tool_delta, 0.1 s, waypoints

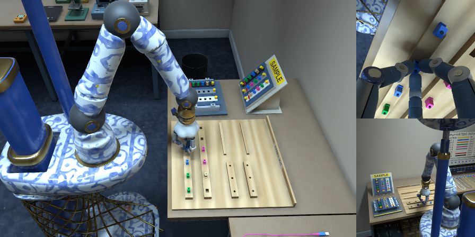R 25 912 750, 1 100 0, 100 -1 2, 9, tips 0 -10 147, 12 7 147, -12 6 147. Base. Camera 962, -1 71 70, 100 1 0

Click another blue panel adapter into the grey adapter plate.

R510500476500500500491t500506497i492497496m508496496 B500500500
